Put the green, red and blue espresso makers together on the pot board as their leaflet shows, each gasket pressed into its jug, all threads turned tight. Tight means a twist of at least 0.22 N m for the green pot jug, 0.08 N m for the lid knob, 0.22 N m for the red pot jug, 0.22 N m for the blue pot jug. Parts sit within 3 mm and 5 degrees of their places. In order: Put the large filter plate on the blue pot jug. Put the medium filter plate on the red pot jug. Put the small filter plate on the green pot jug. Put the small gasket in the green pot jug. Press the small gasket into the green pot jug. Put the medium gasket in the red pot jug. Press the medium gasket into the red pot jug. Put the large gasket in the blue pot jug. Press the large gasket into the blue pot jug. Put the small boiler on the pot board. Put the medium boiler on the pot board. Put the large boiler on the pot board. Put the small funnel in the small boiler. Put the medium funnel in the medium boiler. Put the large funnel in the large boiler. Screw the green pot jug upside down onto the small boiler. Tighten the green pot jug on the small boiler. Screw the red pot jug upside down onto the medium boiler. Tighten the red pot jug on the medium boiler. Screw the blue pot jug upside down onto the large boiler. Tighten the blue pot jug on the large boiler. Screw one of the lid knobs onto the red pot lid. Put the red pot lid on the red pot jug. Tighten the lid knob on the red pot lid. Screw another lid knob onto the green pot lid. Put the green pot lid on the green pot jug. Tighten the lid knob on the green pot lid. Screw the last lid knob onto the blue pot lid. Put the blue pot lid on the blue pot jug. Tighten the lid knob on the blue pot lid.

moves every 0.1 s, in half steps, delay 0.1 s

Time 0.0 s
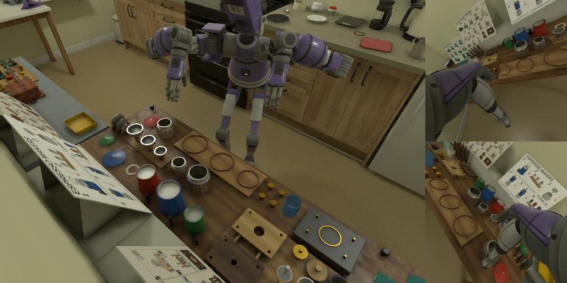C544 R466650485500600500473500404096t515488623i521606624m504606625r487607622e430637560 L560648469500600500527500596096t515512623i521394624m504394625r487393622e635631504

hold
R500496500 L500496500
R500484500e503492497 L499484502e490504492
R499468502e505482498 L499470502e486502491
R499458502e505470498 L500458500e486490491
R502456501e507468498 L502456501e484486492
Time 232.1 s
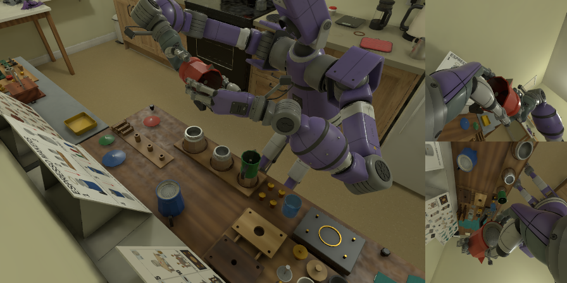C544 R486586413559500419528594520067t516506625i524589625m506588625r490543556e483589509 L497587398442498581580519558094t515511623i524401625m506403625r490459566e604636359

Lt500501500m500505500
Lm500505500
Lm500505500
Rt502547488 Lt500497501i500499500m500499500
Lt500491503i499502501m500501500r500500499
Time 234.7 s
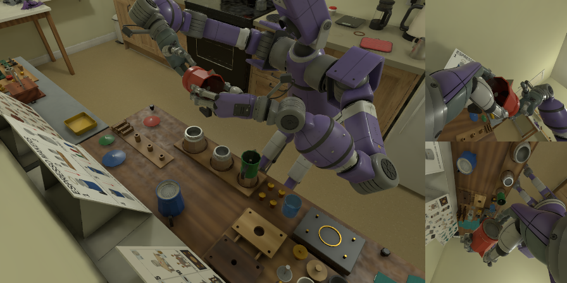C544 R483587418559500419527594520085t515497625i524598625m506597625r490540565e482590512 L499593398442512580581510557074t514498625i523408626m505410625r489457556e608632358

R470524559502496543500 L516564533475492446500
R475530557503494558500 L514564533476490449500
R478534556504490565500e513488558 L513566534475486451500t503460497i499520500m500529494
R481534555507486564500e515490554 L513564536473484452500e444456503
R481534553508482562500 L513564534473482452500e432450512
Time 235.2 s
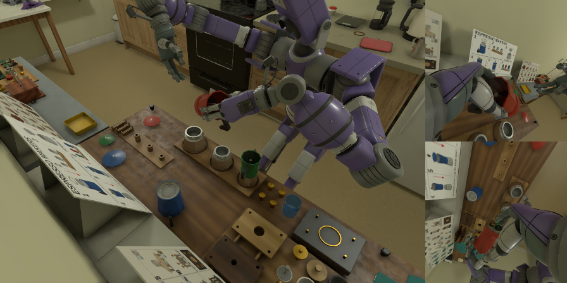C544 R475595434557527422483596522083t515497625i524596625m506596625r490540566e484589526 L504613407451555568574486565074t514498625i523409626m505410625r489457556e602622357

R482534551506478560500 L513564534472480454500
R482536551509474558500 L513566536469478455500
R481536553509472558500 L512566538469476457500
R484534552510470555500 L510566538468474459500e409446548
R484536552513466553500 L511570540465474460500e414424556
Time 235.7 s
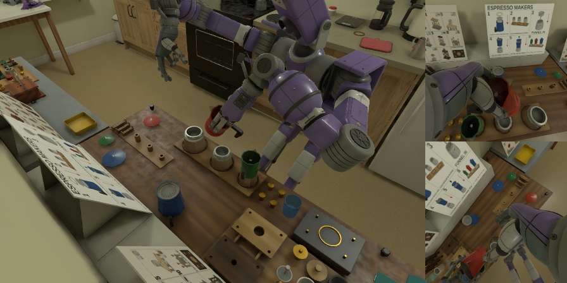C544 R470605448548559435434573519083t515497625i524596625m506596625r490540566e488591540 L508630415469585543554478582074t515498625i523409626m505410625r489457556e580611363

R482536551514462550500 L512568538464472464500e414416574
R484538552515460548500 L511566536465472466500e416430587
R484538550516460546500 L509552529471478475500e433450580
R484538550519456543500 L507538522478484484500e451470565
R484538550522454540500 L504518512488492492500e475486536
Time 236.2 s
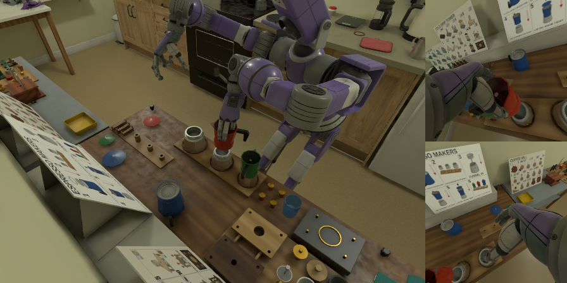C544 R464617464528587461404527492083t515497625i524596625m506596625r490540566e493598553 L512651424496600505523496597074t515498625i523409626m505410625r489457556e558593382

R484538550525454538500 L501504503497498497500
R484540550527452533500
R484538545526452528500 L500498500
R487532538524460523500
R492522529518472515500
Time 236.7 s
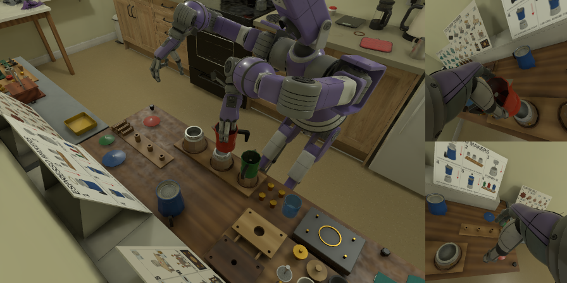C544 R458628479507599491412502452083t515497625i524596625m506596625r490540566e499605563 L513653425499600500519500598074t516498625i523409626m505410625r489457556e555591387

R495512515510486508500
hold
hold
hold
Lt501460497m500528494
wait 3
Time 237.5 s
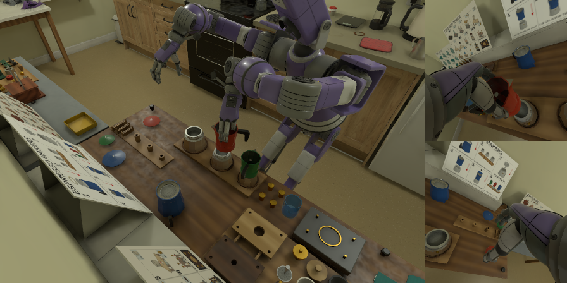C544 R457631483500600500419500441083t515497625i524596625m506596625r490540566e501607565 L513653425499600500519500598074t516498625i523409626m506410625r489457556e555591387

L491512520496500499500e483486530
L483526536494500498500e471470558
L486540529e476478551
L494550511e483508524
L501542498e489520507
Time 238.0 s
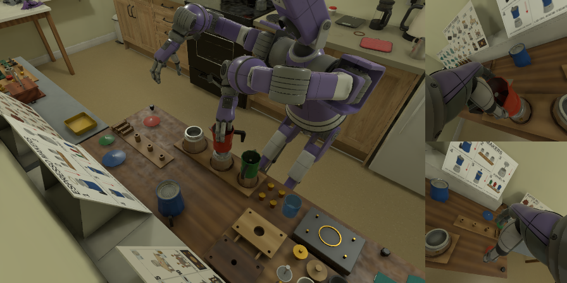C544 R456631484500600500419500441083t515497625i524596625m506596625r490540566e501607565 L510661430500600497519503598074t515498625i523409626m506410625r489457556e550588395

L501526496
L502516501
L501510503t500461497
hold
hold
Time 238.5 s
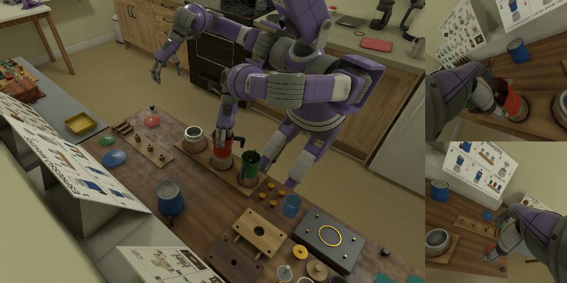C544 R457631483500600500419500441083t515497625i524596625m506596625r490540566e501606565 L510667430500600497519503598074t515498625i523409626m506410625r489457556e549592396

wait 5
Lt500468499i500516501m500521497
L500500500t500473500i500513501m500518498
L500502500t500477501i500512501m500517498
L500504500t500479501i499511501m499520497
L498506499500520500500t500481501i499510501
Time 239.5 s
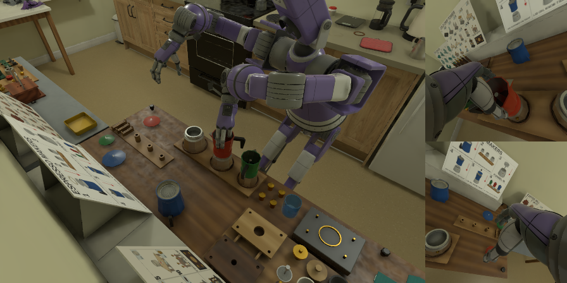C544 R457631483500600500419500441083t515497625i524596625m506596625r490540566e501606565 L510667430500600497519503598075t514499625i524408626m506410626r489457556e549592396

R500500500 L498506499500556500500t500482502m499518498
L501506498500582500500t501482502i500509501m500517498
L503506499500590500500i501507501m500516498
L502506501501590498500t501480502i501505501m500514498
L502506501501592498500
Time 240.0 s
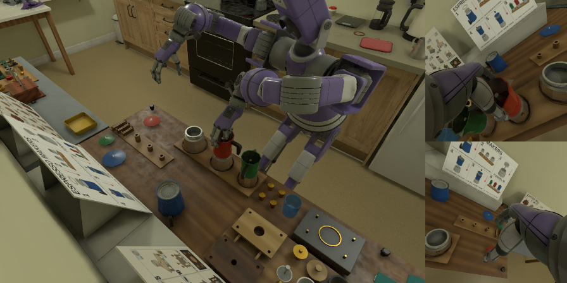C544 R457631483500600500419500441083t515497625i524596625m506596625r490540566e501607565 L510667430498600497572503569078t515503625i523409626m506411626r489457556e555589387

L503506499500592500500
L503504497500590500500t500481502i500507501
L503506497501592498500
L503506497501592498500
L501504496500572500500
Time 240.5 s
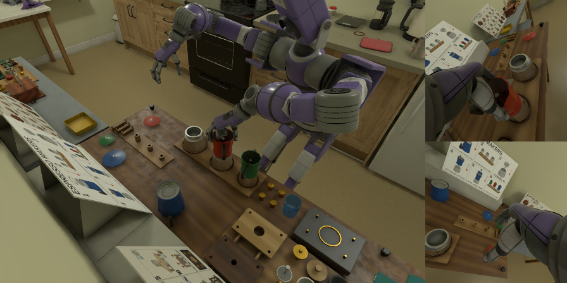C544 R457631484500600500419500441083t515497625i524596625m506596625r490540566e501607565 L510667430497600499600503500078t516503625i524408627m506411626r489457556e573590371

L499504496500534500500
hold
hold
hold
hold
Le504526489
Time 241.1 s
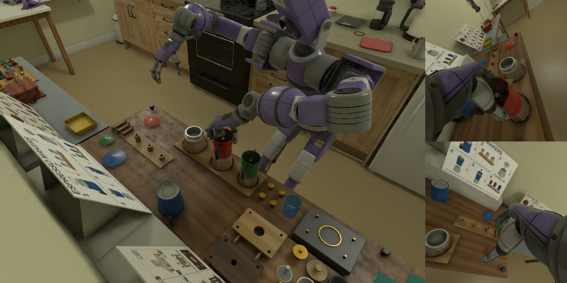C544 R457631483500600500419500441083t515497625i524596625m506596625r490540566e501606565 L510667430497600500595503468078t516503625i524408627m506411626r489457556e578588369

Le507552481
Le511560476
Le509564482
Le507562486
hold
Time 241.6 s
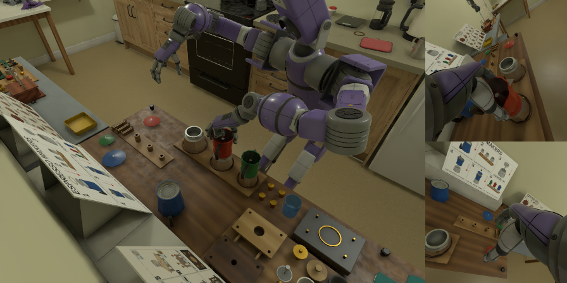C544 R457631483500600500419500441083t515497625i524596625m506596625r490540566e501607565 L510667430497600500595503468078t516503625i524408627m506411626r489457556e580600364

Lt498482502m500513499
hold
hold
L501506498
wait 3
L501508498500510500500
L503508499501548498500
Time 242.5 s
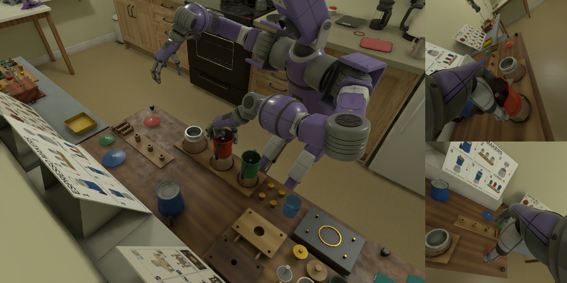C544 R457631483500600500419500441083t515497625i524596625m506596625r490540566e501607565 L510667430497600500594503467078t516503625i524408627m506411626r489457556e580604363

L503508499504578495500
L501506498506584494500
L499506496501596496500
L498508495496610505500
L499508496498614506500
